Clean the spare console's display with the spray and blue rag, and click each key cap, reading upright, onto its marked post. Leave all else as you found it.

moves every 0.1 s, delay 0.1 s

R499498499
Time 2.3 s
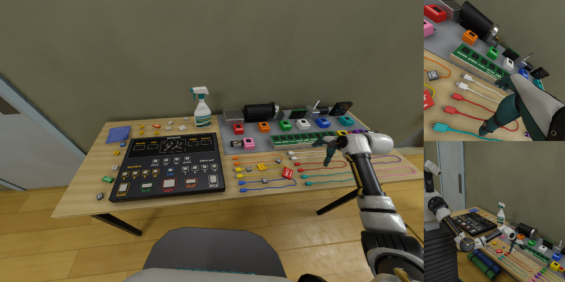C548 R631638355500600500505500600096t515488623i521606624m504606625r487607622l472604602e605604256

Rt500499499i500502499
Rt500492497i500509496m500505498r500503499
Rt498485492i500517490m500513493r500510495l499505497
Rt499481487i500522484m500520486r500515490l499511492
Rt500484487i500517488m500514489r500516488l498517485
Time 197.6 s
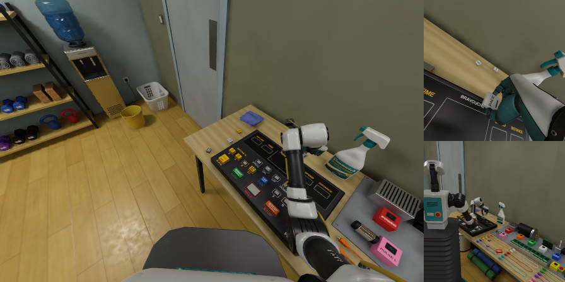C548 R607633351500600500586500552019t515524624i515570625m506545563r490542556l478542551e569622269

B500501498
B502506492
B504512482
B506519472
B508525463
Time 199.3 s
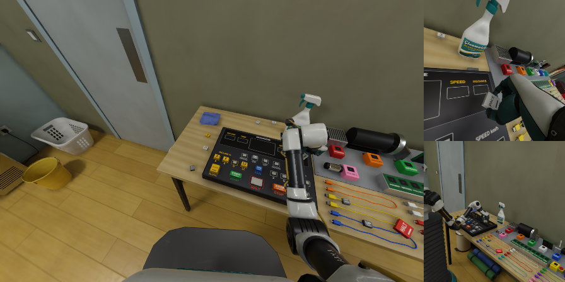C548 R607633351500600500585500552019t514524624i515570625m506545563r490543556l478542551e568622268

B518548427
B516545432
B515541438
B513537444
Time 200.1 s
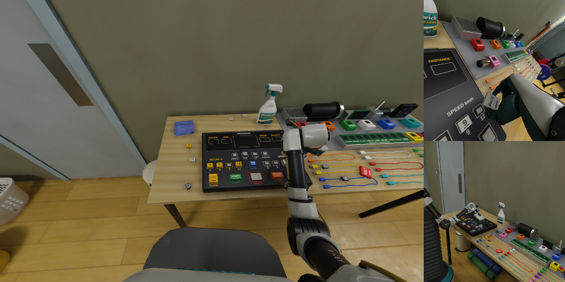C548 R607633351500600500586500552019t514524624i515570625m506545563r490543556l478542551e570622269

B503509486
hold
hold
hold
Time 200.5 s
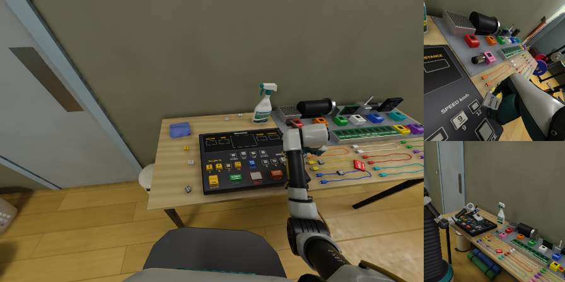C548 R607633351500600500586500552019t514524624i515570625m506545563r490543556l478542551e570622268

hold
hold
hold
hold
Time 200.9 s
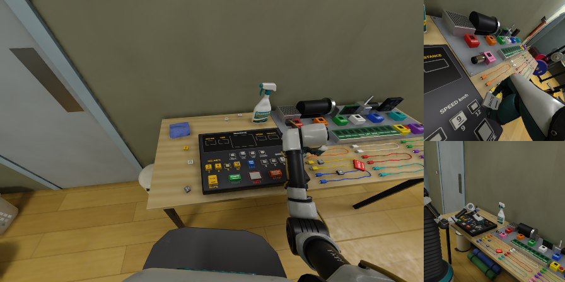C548 R606633351500600500586500552019t514524624i515570625m506545563r490543556l478542551e569622269

hold
hold
R496501492500507500500
R491503484500514500500
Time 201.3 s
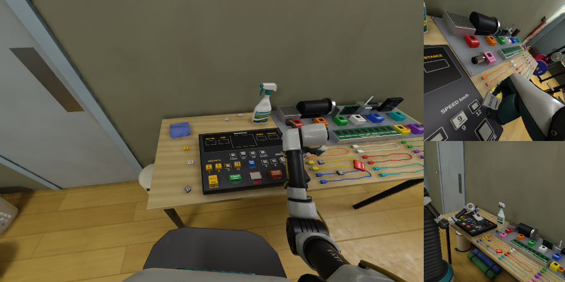C548 R607633351500600500586500552019t514524624i515570625m506545563r490543556l478542551e569622269

R486507475500521500500
R486508471500524500500
R487508474500522500500
R491506480500517500500
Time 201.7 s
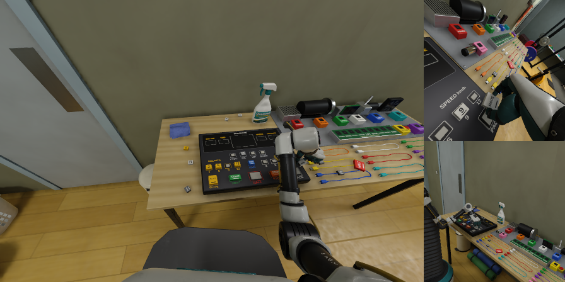C548 R603636343500600500596500529019t514524624i515570625m506545563r490543556l478542551e563625266

R494503488500511500500
R497502493499506500500
hold
hold
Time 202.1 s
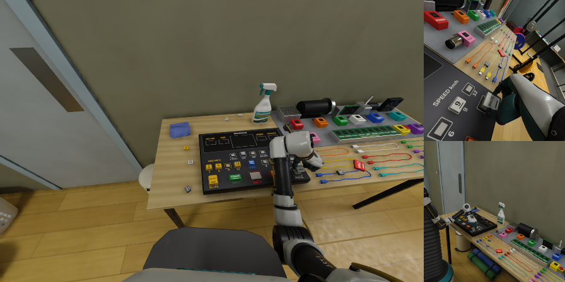C548 R600638337500600500599500512019t514524624i515570625m506545563r490543556l478542551e559626265

hold
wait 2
R497504499501501499500
R496509499502501498500
R497511499
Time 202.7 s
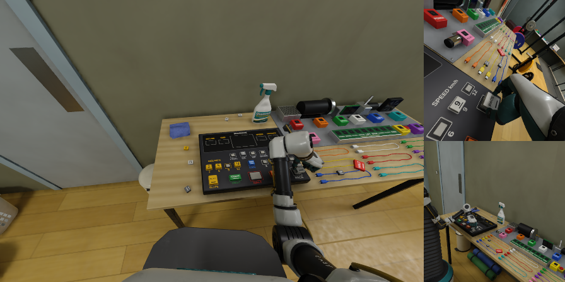C548 R600640337501600500599499511019t514524624i515570625m506545563r490543556l478542551e558627264

R499507499
R499505500500500499500
R499503500
R499501499
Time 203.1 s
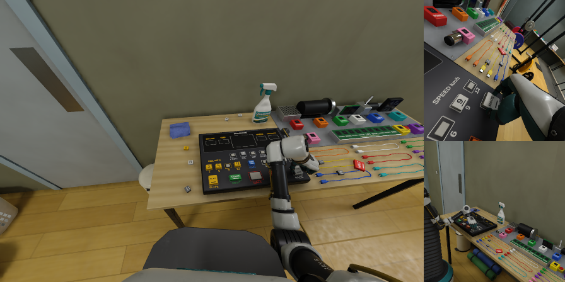C548 R600643337502600501599498510019t514524624i515570625m506545563r490543556l478542551e557627262

R499500499
hold
hold
hold
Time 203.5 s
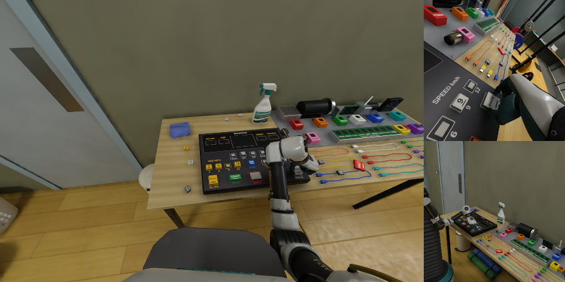C548 R600643337502600501599497510019t514523624i515570625m506545563r490543556l478542551e557628262

Rt501505499i501494499
R499499500t500501500i500499500
R499498499t500498500i500502500
R499497499t500496500i500504500
R499491499t500492500i500508500m500499503r500499502l500499501
R500485500m500499507r500499504l501498505
R505484500500500499500t501496500i500504500m500498507l500499503
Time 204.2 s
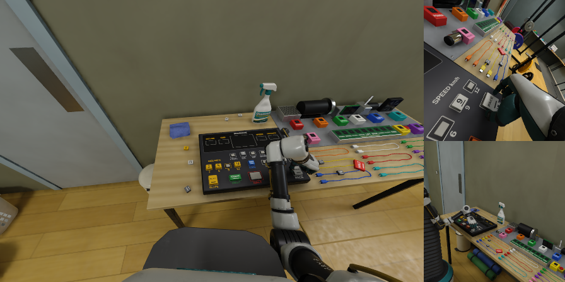C548 R600641337502600501599498510030t514516624i515578625m506544566r490542558l478541553e557627263

R511488500500500497500m500500506r500499506l501498505
R518493499500500495500m500500505
R522498499500500495500i500499500r500499505l501499504
R516505499500500496500r500500502l500500502
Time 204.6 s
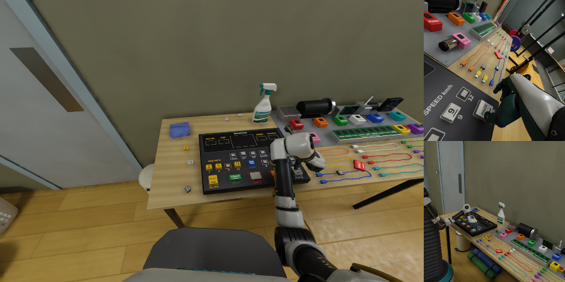C548 R607638337507600501599493511031t515515624i515579625m506543573r490540564l479539558e562626263

R506511499r500500502
R500516499l500500501
R498517499m500500501
R498518499
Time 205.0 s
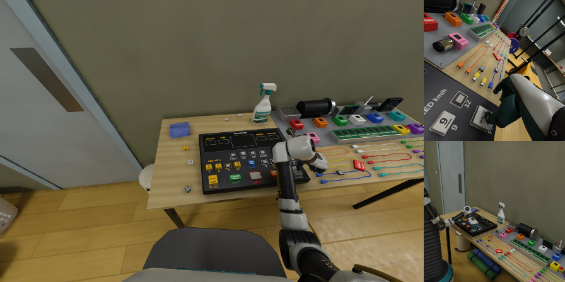C548 R609641338509600502599491510030t514516624i515578625m506543574r490540566l479539559e564627262

hold
R501517500
Rt501497502
R500517499t502497502
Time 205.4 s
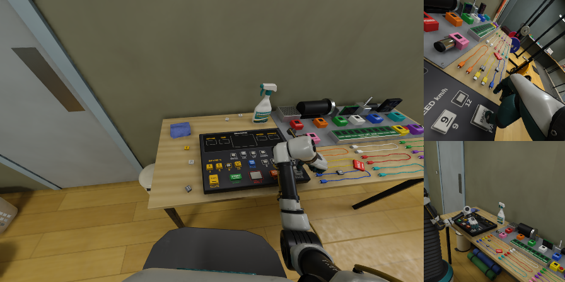C548 R610641338507600503599492510029t514516623i515578625m506543574r490541566l479539560e565626263

R499514499t502502501i501496500
R499511499t502513499i501485498m500500498r500500498l500500498
R499503499t503525495i503474494m500500497r500500497l501500497
R500492499t503531492i503473491m500500497
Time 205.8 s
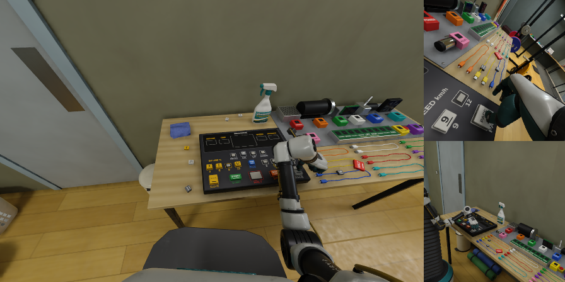C548 R609641338507600502599493511022t514518624i516568624m506543573r490541565l478539559e565626263

R508486503t501495501i499512502m500500502r500500502l500500502
R518485510500499499500m500500502r500500502l500500502
R530491517500498501500t499481504m500500502
R542496524500497503500i499506501l500500501
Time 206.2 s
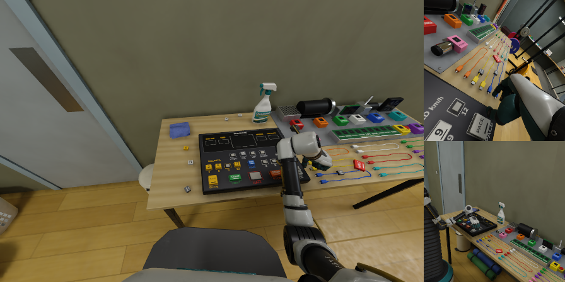C548 R613638340508600501599492512020t516523624i516572625m506543574r490540566l479539559e567625264

R550497528500497503500
R553498530500497503500
R551502529500497503500
R547510527500497503500
